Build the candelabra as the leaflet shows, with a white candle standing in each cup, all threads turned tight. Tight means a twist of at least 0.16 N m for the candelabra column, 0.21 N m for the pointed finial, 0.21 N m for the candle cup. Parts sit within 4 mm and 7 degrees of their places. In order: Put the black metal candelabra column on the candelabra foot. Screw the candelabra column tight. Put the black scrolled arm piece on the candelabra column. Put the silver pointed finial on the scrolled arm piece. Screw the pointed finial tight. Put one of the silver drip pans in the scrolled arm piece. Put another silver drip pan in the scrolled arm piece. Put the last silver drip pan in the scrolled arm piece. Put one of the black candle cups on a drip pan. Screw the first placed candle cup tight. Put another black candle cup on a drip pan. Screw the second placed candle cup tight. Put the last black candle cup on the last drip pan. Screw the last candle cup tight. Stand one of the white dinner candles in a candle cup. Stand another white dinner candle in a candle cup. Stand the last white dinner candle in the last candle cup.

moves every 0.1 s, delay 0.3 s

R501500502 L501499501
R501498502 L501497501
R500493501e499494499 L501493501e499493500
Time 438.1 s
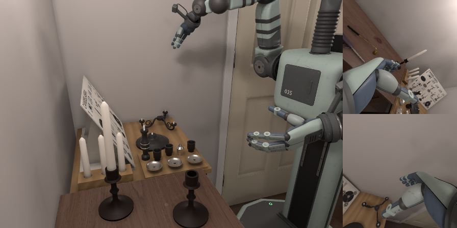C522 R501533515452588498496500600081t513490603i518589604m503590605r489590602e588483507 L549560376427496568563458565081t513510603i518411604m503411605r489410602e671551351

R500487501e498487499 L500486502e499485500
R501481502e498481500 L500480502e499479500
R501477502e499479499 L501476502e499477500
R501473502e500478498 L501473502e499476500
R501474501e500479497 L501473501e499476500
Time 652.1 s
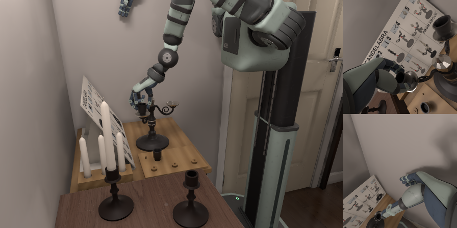C522 R449498517476589461463529588081t513490603i518589604m503590605r489590602e540441532 L471581460500600500600500498027t513480605i520441605m505440605r492466555e514475424

L500499499501553500500t499486497r500500498
L500500499501556500500r500500498
L500500499501558500500t499486496r500500498
L500499499501559500500
L500500499500558500500t498485496r500500498
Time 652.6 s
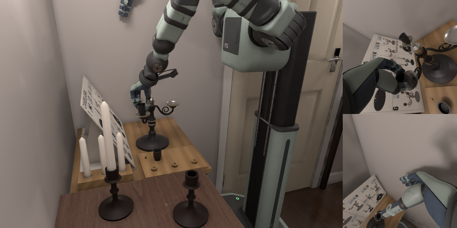C522 R449498517476589461463529589081t513490603i518589604m503590605r489590602e540441532 L471581459500600499560499420025t514479605i521442605m505441605r492466552e517478408

L500500500500557500500
L500499500500540500500
Lt498486496r500499498
L501499500500504500500
hold
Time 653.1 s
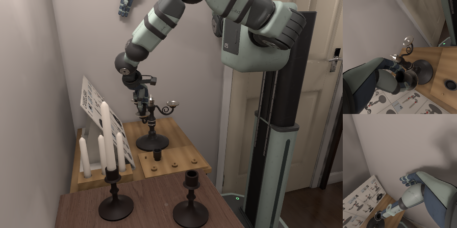C522 R449498517476589461463529589081t513490603i518589604m503590605r489590602e540441532 L471582459500600500470500405025t514479604i521442605m505441605r492466549e510487417

L500500500t498488497i498507499m500506498r499499499
Lt498490498i499505499m500505499
Lt499492498i499505499m500504499
Lt499496499i500502499m500502499
L500499501501499501500t500499500i501500500m500500499r501501500
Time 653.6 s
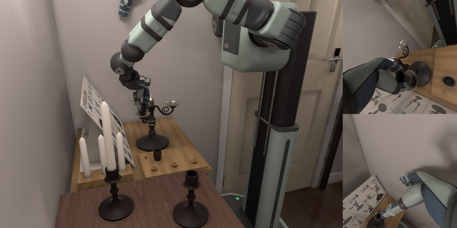C522 R449498517476589461463529589081t513490603i518589604m503590605r489590602e540441532 L471582459500600500467500406026t513480605i520442605m505441605r491464547e510487417

L501499500501482501500t500501500i500499500m500499500
L501499500500459500500
L502499500500446500500i500499500m500499501
L502499500500443500500t500502500i500498500m500498500e515485479
L502499500500443500500t500504500i500496500m500497500
L501499500500443500500t500503500i500497500
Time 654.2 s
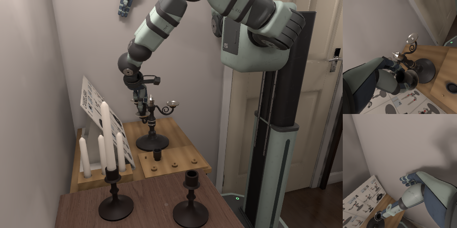C522 R449498517476589461463529589081t513490603i518589604m503590605r489590602e540441532 L471582459500600500515500401030t512482605i521440605m505439605r492465547e514482411

L500499500500445501500
L500499501499449501500t500501500r500500502
L500499501499451500500t500496500i499504500m500504500r500501509
L500499501500452500500t500494500i499506500m500505500
L500499501500455501500i499506500m500505500
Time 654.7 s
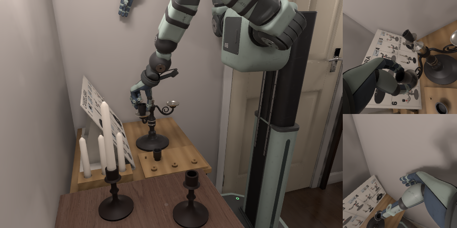C522 R449498517476589461463529589081t513490603i518589604m503590605r489590602e540441532 L471581459500600500587500450036t512484605i521436605m505436605r492465547e517476410

L500499500499470501500t500495500i499500500m500501500
L501499500499489500500t501498499i500502499m500501499
L501500499500514500500t502492498i500505499m500504498r500500498e501501480
L501500498501534500500t503490497i499507498m500506498
L501499498501545500500t502490498i499506499r500500497
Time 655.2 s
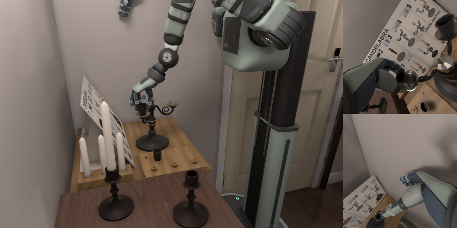C522 R449498517476589461463529589081t513490603i518589604m503590605r489590602e540441532 L471581460500600499599500516028t511480605i520440606m505439606r492466556e514474433

L501499499500548500500i499506499
L501499500500549500500t499489498i499507499m500505499r500500498
L501499501500552500500t499487497i499508498r500500498
L501499500501556500500i499509498m500506498r500500498
L501499500501558500500r500500498
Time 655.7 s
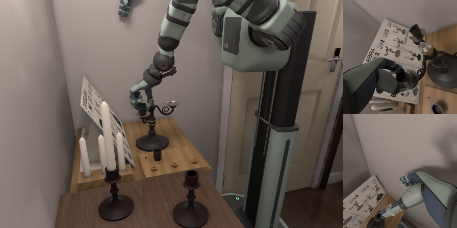C522 R449498516476589461463529589081t513490603i518589604m503590605r489590602e540441532 L471581459500600499584500445026t514479604i520440605m505441605r492466552e517476411

L501499500500558500500r500500498
L502499500500558500500t499487496r500500498
L502499500500554500500t499490498i499506499m500504499
L502499500500535500500t500497500i500502500m500501500r500500501
L502499500500510500500t500501500i500499500m500499500
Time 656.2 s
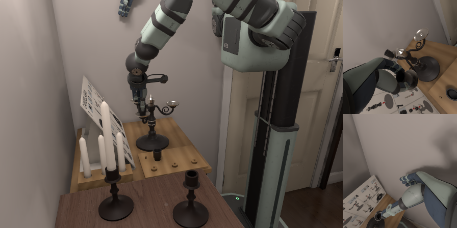C522 R449498517476589461463529589081t513490603i518589604m503590605r489590602e540441532 L471582459500600500497500400025t513479604i520441605m505441605r492466549e513483412

L502499500500479500500
L503499500500456500500t500501500i500499500m500499500e514487475
L503499500501445500500i500499500m500499500
L502499500500442500500t501502500i500497500m500497500
L501500500500442500500m500497500
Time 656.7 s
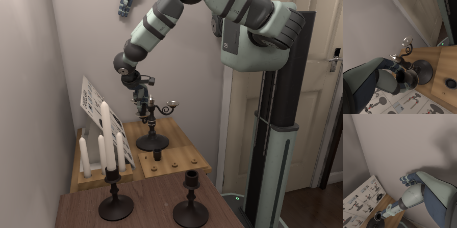C522 R449498517476589461463529589081t513490603i518589604m503590605r489590602e540441532 L471581459500600500498500400029t513481605i520439606m505440605r492466550e513484412

L500500500500443500500m500497500
L500499500500446500500t500501500m500499500
L500498501499449501500t499499500i500501500r500500503
L500499501499452501500t499495500i500505500m500504500r500500505e490493542
L500499501500453501500i500506500m500505500
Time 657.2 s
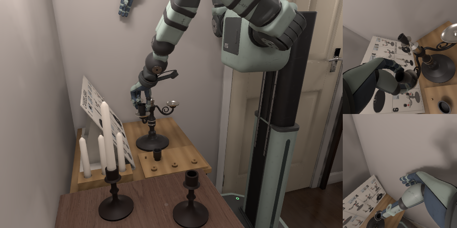C522 R449498517476589461463529589081t513490603i518589604m503590605r489590602e540441532 L471582459500600500584500446035t514483605i520436606m505436605r492466550e517476411

L500499501500457501500t500495500i500506500m500505500
L500499500500473501500t500500499i499501500m500505500
L501499499499494500500t501495499i499503499m500502499
L502500498500519499500t502489497i499505498m500503498r500500498
L502500498500537499500t502486497i499506499m500504498
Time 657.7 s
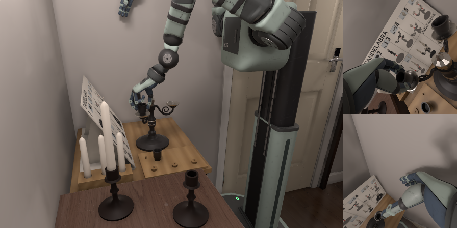C522 R449498517476589461463529589081t513490603i518589604m503590605r489590602e540441532 L471581460499600500599501515028t512481605i521441606m505440606r492466555e514475432

L501499499501546500500t501489498r500500497
L501499499500548500500t500488498i499507499m500505499
L501499500500550500500t499487497i499508498r500500498
L501500500501553500500i499509498m500506498r500500498
L501500500501557500500t499487496r500500498
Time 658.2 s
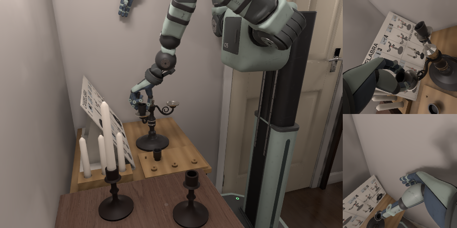C522 R449498516476589461463529589081t513490603i518589604m503590605r489590602e540441532 L471581459500600499591500458025t514478604i520440606m505440605r492466552e517475414

L501499500501558500500i499508498r500500498
L501500500500558500500r500500498
L501499501500558500500
L501499501500551500500
L502499500500530500500r500499499
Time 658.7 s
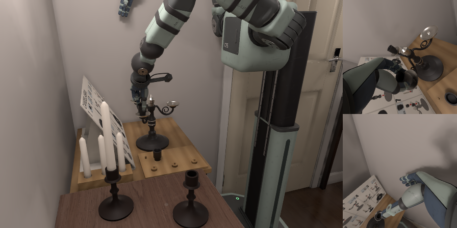C522 R449498516476589461463529589081t513490603i518589604m503590605r489590602e540441532 L471581459500600500524500403025t513478604i520441606m505440605r492466549e516480408

hold
L502499500500501500500
hold
Lr499499499
Lt500487497i499507499
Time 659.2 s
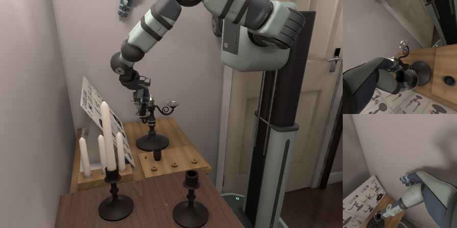C522 R449498517476589461463529589081t513490603i518589604m503590605r489590602e540441532 L471582459499600500467500406025t513479604i520441605m505441605r492465548e510487417

Lt499491498i499505499m501503499
L502499500r500499500
hold
L502499500m500504499
hold
hold
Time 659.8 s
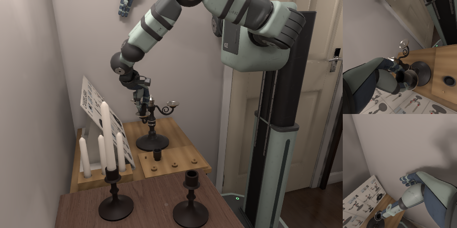C522 R449498517476589461463529589081t513490603i518589604m503590605r489590602e540441532 L471582459499600500467500406026t512479604i520441606m505440605r491464547e510487417

L502499500t501494498i500503499m500503499
L502499500500497500500t500499500i500501500m500501500
L502499500500478500500t500501500i500499500m500499500
L502499500500456500500e514488474
L502499500501445501500t501500500i500499500m500499500
L502499500500443501500t501500500i500499500m500498500
L501499500500442500500t500503500i500496500m500496500
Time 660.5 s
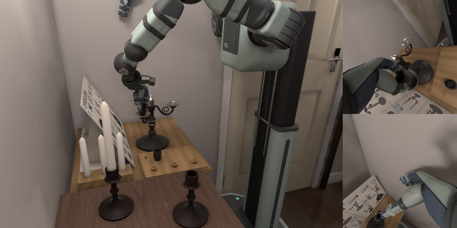C522 R449498517476589461463529589081t513490603i518589604m503590605r489590602e540441532 L471582459500600500498500400029t511481604i520440606m505439605r491464547e513483412

L499499500500443500500t500503500
L499499500500446500500m500497500
L500499501500450501500t501499500i499501500m500499500r500501502e493494526
L500499501499452501500t501495500i499505500m500504500r500503509e489501530
L500499500500452500500t501495500i500506500m500505500
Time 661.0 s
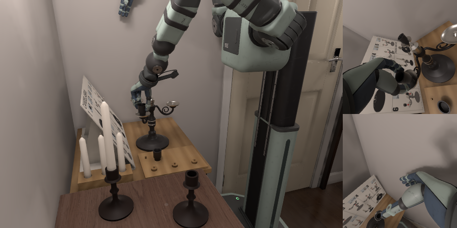C522 R449498517476589461463529589081t513490603i518589604m503590605r489590602e540441532 L471582459500600500584500446036t511483604i520436606m505434605r491464547e517476410

L500499500500457501500t501495500i500501500m500505500
L501499500499473501500t501501500m500505500
L501499500499494500500m500505500
L501500499500519499500t501497499i500504499m500501499
L502501499500537499500t501491498i499507499m500503499r500499498e508498461
